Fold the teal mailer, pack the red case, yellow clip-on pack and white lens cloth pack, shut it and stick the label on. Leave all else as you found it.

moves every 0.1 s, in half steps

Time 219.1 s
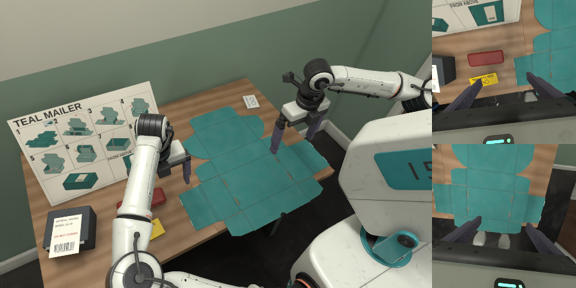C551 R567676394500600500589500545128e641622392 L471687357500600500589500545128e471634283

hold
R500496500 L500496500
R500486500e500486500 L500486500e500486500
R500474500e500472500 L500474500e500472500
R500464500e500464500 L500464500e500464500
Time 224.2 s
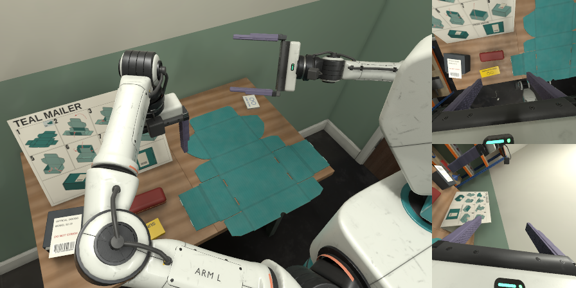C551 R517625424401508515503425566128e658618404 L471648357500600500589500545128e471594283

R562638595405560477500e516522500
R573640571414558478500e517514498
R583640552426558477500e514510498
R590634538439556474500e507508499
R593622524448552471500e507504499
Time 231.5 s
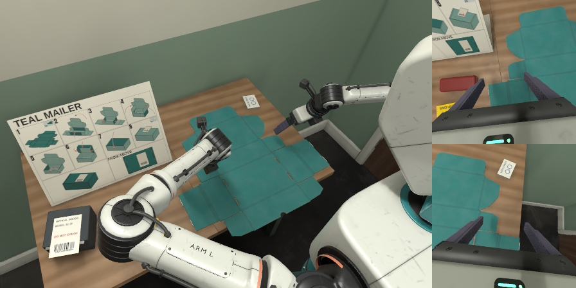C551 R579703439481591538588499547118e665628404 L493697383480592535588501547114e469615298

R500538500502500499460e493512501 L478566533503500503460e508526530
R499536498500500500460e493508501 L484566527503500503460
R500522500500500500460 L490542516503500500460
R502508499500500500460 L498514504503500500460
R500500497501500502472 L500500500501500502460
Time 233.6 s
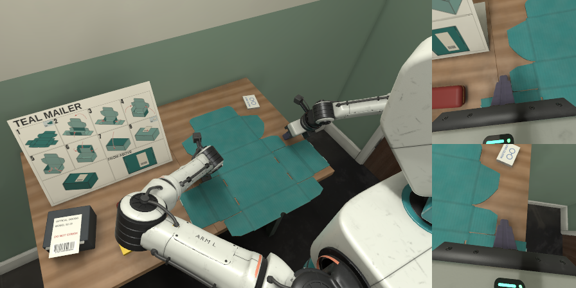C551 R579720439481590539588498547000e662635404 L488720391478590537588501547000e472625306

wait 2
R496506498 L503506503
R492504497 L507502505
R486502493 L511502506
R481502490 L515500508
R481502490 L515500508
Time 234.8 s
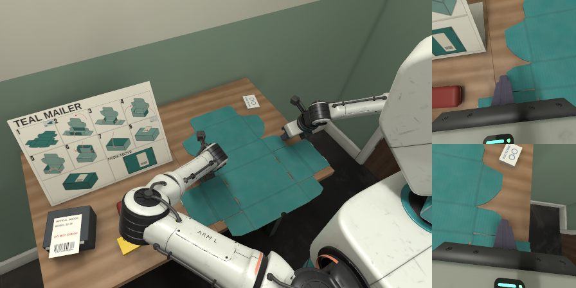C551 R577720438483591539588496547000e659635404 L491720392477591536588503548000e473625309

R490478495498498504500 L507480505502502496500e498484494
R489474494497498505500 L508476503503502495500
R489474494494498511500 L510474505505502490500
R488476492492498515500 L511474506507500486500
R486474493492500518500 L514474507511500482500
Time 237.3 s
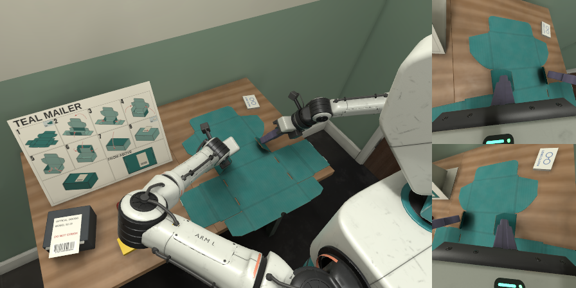C551 R552712425450584521582538544000e658637404 L516711405511584554581462544000e473627309

R470540484 L529540515
R485528492 L516528510
L504510502
R514478507 L488478492
R530450516502500499500e528462505 L470450484498500501500e481462472
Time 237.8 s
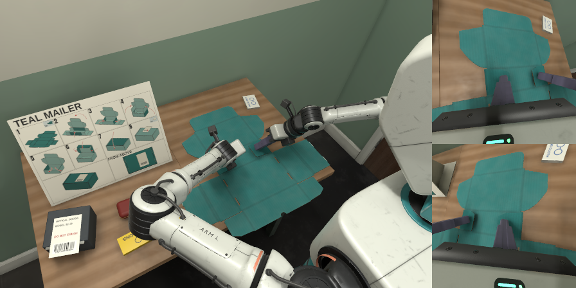C551 R549716423450584521582538544000e655640404 L519715407510584553582462544000e475630312

R545436524506500489500e528450505 L455436476495500510500e486448472
R558440526508498479500e524452503 L445442465489502521500
R576458516506494473500e524456500 L444458445482506522500
R591476500500492470500 L448476426475508517500
R592490477496492471500 L466492410474508513500
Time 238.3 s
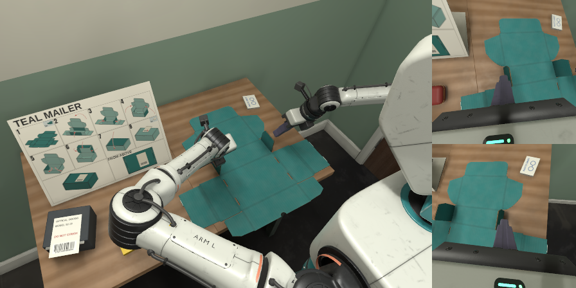C551 R564703428463590524585522548000e664628404 L506702396500590545587478544000e471617303

R589502459492494473500 L486502403473506508500
R582510441489498475500 L505510400474502504500
R571516429487500479500e526490493 L519518401476498500500e492490473
R567520425487502482500e524496494 L523522402477498499500
R567522425487502482500e523500493 L526522402477498499500
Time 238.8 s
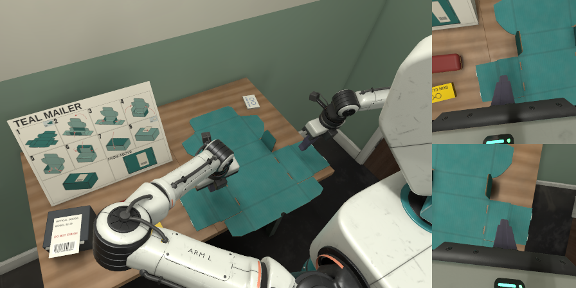C551 R589705411485598514587506549000e673625402 L506705367497598521589493545000e468614294

R567524425487502482500e520502496 L526522402477498499500
R564526425487502482500e516508494 L526526405477500499500
R556536427485502483500e510512496 L528538414477500499500
R545546433487500485500 L530546425480498499500
R527532461491500489500 L518530457487498498500
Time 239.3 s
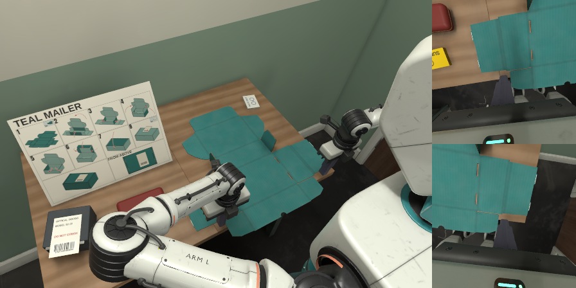C551 R605714391500600503588499548000e677628400 L514714342498600502588501547000e467617292

L507510486494500500500
hold
hold
R497518505 L498518504
R494534508 L499534508
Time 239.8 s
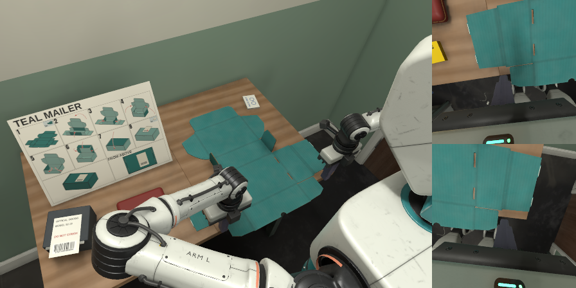C551 R606716390502600501588498547000e676629401 L515716341498600499588502547000e467618293

R495532504 L501532507
R496520501 L504520505
R492510497 L507508505
R486502493 L512502508
R484502490 L515502508
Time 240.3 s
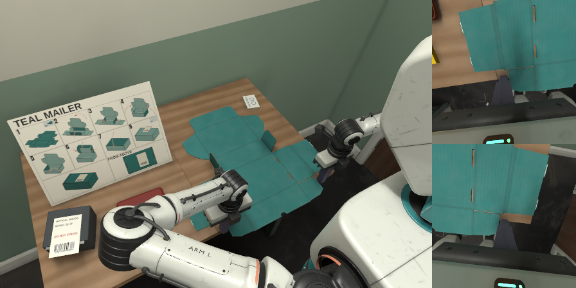C551 R604722390502600501588498548000e673632401 L516722342498600499588502547000e468621297

R489502494 L514502507
R490502495
R490500495 L510500505
R492496497 L510496505
R493488495498498504500 L507488505
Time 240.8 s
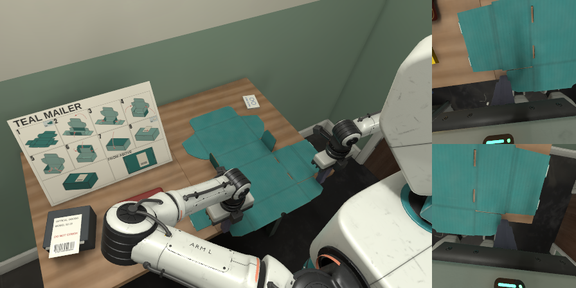C551 R603721390504600502588496547000e671632402 L517721343497600498588504548000e469621299

R493480495497498505500 L507480505503500495500
R490476495495500507500 L510476505505500493500
R488474495495500510500 L511474506506500489500
R488472495493500514500 L511474506508500485500
R486474493490500519500 L514474507511500482500
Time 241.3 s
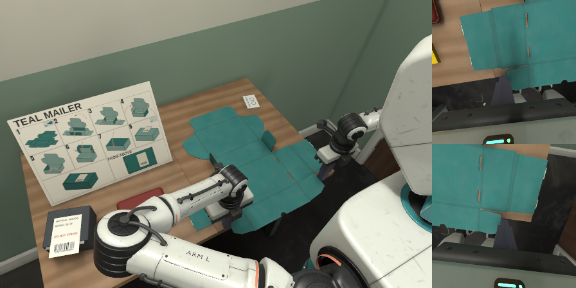C551 R602715389498600498588503548000e676629400 L518715343503600502588496548000e467619292

R489480494489500521500 L511478506511500479500
R503498500489500521500 L499498498510500481500
R515516508490500519500 L485518492510500484500
R516532510492500518500 L484532490510500484500e495520446
R512540505492500515500 L488538495510500484500e497518457
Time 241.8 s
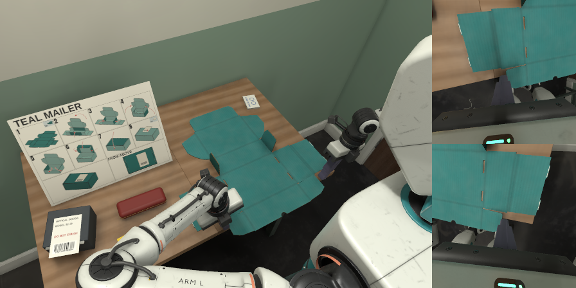C551 R604717390480597489585523546000e690631394 L517717343520597511585477546000e464623277

R501528502494500511500 L499528498507500486500e500514479
R490506495495500510500 L510508505505500490500
R486484493492500515500 L514486507508500485500
R485470492489500521500 L515470508511500479500
R479464489487500525500 L521462508513500478500
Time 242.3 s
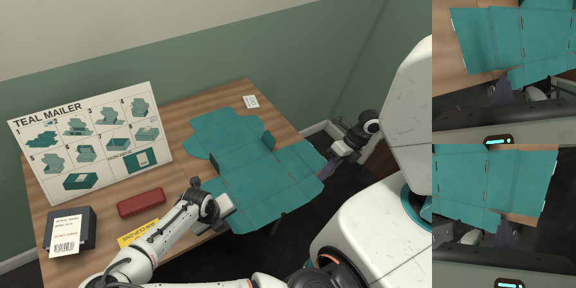C551 R602717389466592481581538544000e696633390 L518717343534592519581461544000e464625269

R473464484489500523500 L528462513513500478500
R466468482492500515500e497490503 L534468518508500485500
R460474479498500504500e480488517 L538474522
R455482476502500496500e461498529 L545480524498502504500
R452490473505500490500 L549488526495500510500
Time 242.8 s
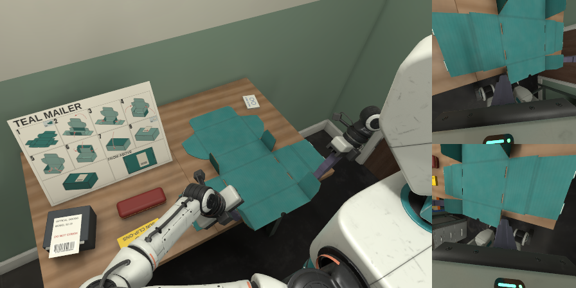C551 R593709384458588477577548542000e693631391 L528709348542587523577452541000e464624271

R446496473506500489500 L554498527494500511500
R444506470506500489500 L555506532494500511500e513480603
R444522470505500490500 L555520532495500510500
R449534473503500492500 L552534529497500508500
R460540479 L541540520
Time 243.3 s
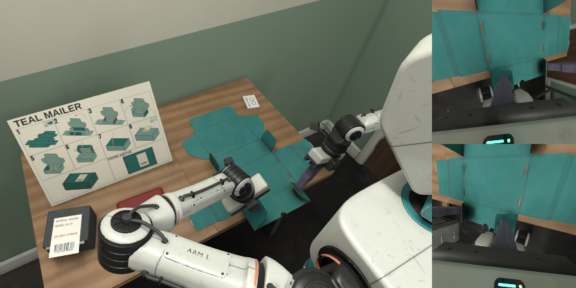C551 R578713376467593482581537544000e672633402 L543713357533593518582462544000e468622298

R473540484 L529538515
R486528491 L515528508
L503512503
R512478508 L486478493
R527450516502500499500 L470450484498500501500
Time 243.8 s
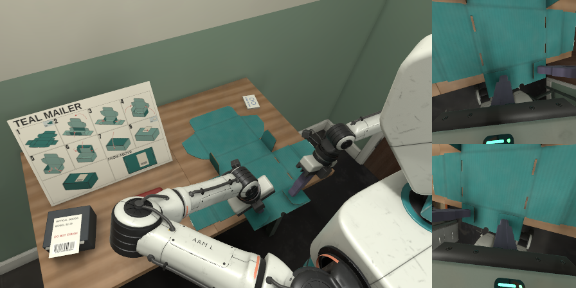C551 R575717374467593482581537544000e668636402 L545717358533593518582462544000e470624302

R545436524506500489500e531454496 L455436476495500510500
R556438528511498482500e521448497 L447440470492502518540
R561444529514488485500e532454493 L441448464493514519540e493456458
R556452528513474494540e542466484 L444454464498528515540e492468451
R520470517511466501540 L470472478502536511540e497482476
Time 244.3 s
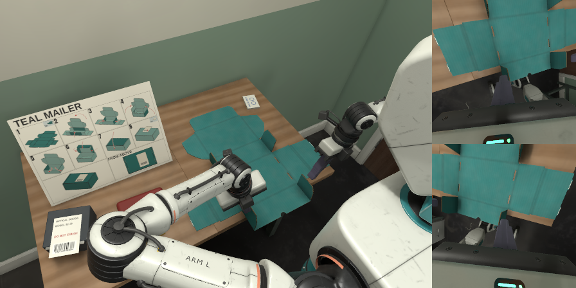C551 R588702381477597489581525552000e678624400 L532702351523596513588474539000e467614289

R481488506510464505540 L495490494504536510540
R462498502507464505540 L504498502501536510540
R459498502505464506540 L505496503501536510540
R460496500507464508540 L507496502504536510540
R462496499508464509540 L507496502504534510523
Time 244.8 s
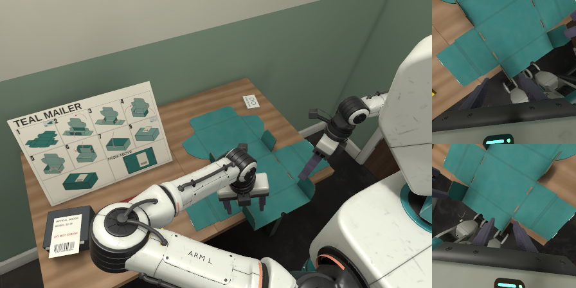C551 R581699382476596488554524581064e671624402 L531699349516598508599483502093e468611293

R459500499506464510526 L505496503502534509500
R455502500505466509500 L505498503502534509500
R451506498508466509500e461504510 L504500502501534507500
R448510498509466511500e457502509 L503502500500532506500
R442516498508466512500 L503504500500532506500
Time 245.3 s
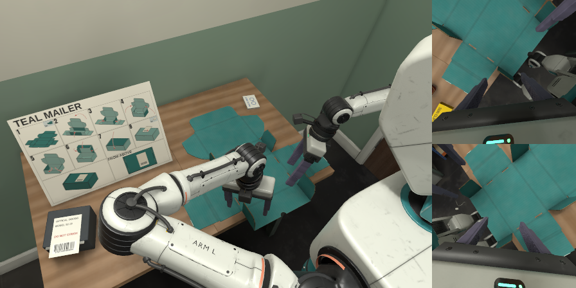C551 R568700382472595486521521596090e660625405 L533699350511599505595491469096e470610299

R435522496509466513500 L504504502500532506500e509492519
R431526494509466513500 L504504502501530504500
R431526494509466513500 L503502500501530504500
R431526494509468516500 L503502500500532506500
R431526494509468516500 L503504503500532506500
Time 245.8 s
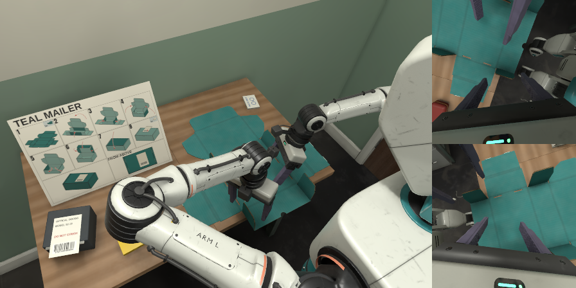C551 R549707380466592482486514598090e645632405 L534700350507600503581496442096e473609304

R431526497510468515500 L504504502500532506500
R429528496510466515500 L504502502500532506500
R431528494510466515500e446524487 L503502503500530506500
R437524495508470515500e450520486 L503504503500530506500
R462514496505482509500e471512491 L503504500500532506500
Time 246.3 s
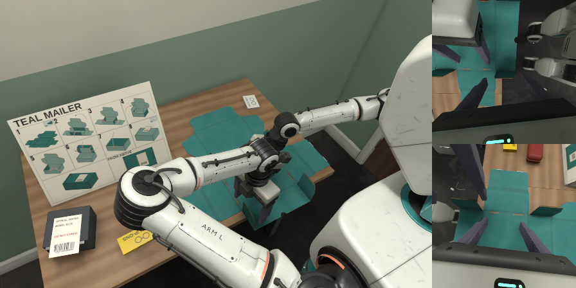C551 R530714379460589477454502589090e630640401 L535700351502600501560499420096e475608309

R489506499e492508497 L503502500500530506500
Re503502500 L501500502500518503500
R501500502
hold
hold
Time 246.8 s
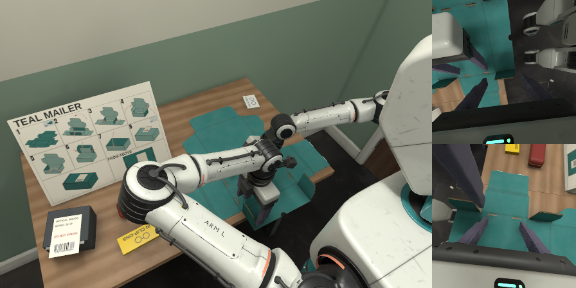C551 R528715378459588477452500588090e629640401 L535701351500600500547500412096e476608311

R501516502 L503538500
R501534502 L503574500e506534522
R500538500 L498564501
R499532498 L495534504
R502528499 L491516514
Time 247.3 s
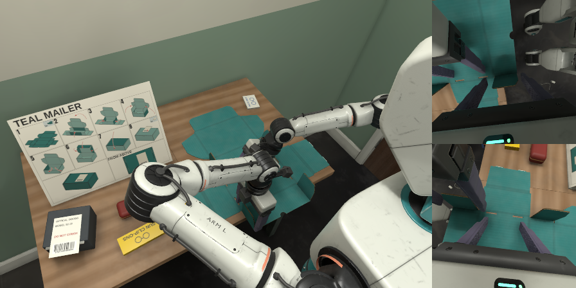C551 R528719379458588477452500588090e629644400 L535713351500600500547500412096e477614315

L486504526
L487492528
L486480526
L481476530
L481476533
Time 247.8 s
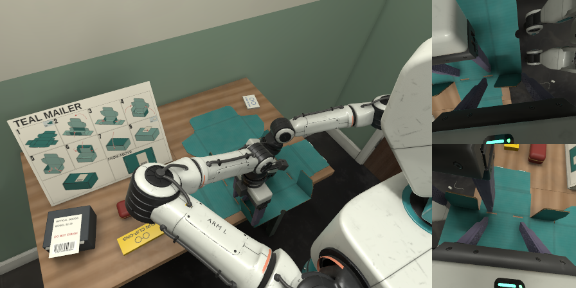C551 R528719379458588478453500588090e629644400 L533710355501600498547498412098e477614314

L481478536
L478480538
L478484538
L476488540
L476492542e504490505
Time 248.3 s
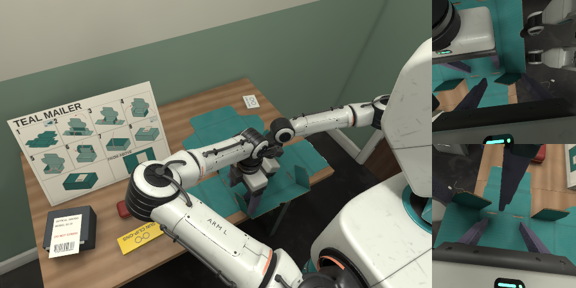C551 R528720379458588478453500588090e629644400 L529704362501600497547497412098e478612314

L476496542e505490506
L476500542
L476506540
L476510540
L476514537
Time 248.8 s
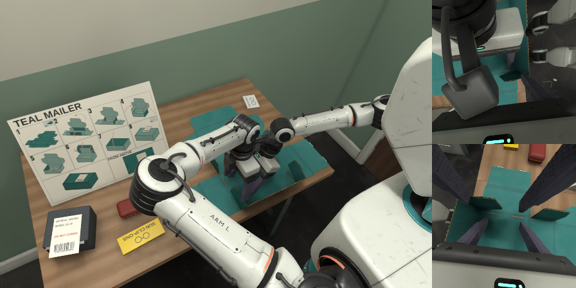C551 R528720379458588478453500588090e629644400 L525702370501600498547497412097e479611317

L479518534
L483518526
L489516515
hold
hold
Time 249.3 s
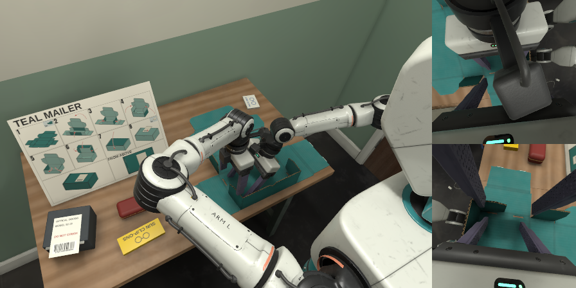C551 R528720379458588478453500588090e629644400 L522703376501600499547498412096e480613319

hold
R503482495
R505434493
R499394493e509440513 L496512501
R510398484e511438512
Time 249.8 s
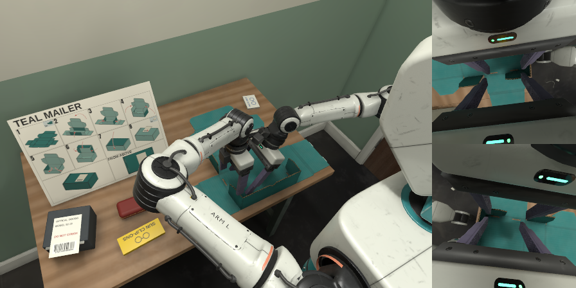C551 R529704377459588478452500588090e630637402 L522703376501600498547498412096e480613319

R522440459e515462508
R529490442e518486505
R519542464
R502580496
R494590511
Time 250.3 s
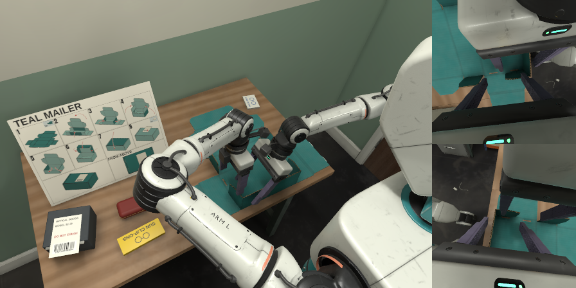C551 R533710370459588478452500588090e633636403 L522703376501600498548498412096e480613319

R492580515
R494562511
R498546507 L496508501
R500528503 L496494501
R500528503 L492480509
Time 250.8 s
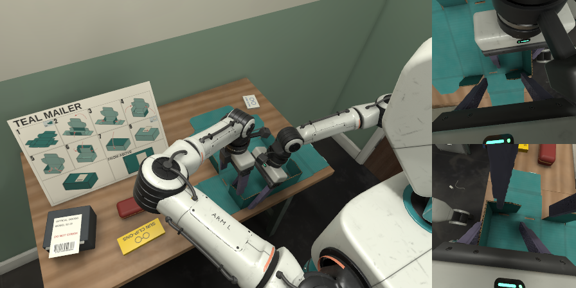C551 R532720372457588479452498588090e632643401 L521702376500600499548499412096e480613318

Re492504497 L475478544e511488509
L460486575e521500527
L460498575e523514533
L466508562e522514528
L468510555
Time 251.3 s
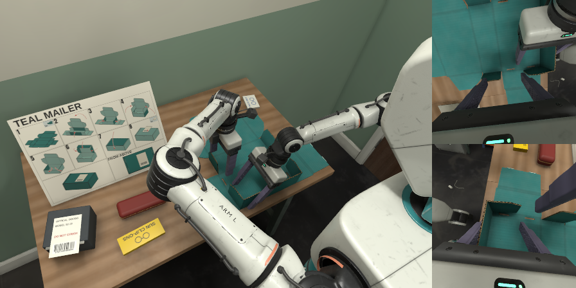C551 R532720372457588479452497588090e632642401 L512699393500600500548500412096e485613325

L471508552
L482506534
hold
L497502503
hold
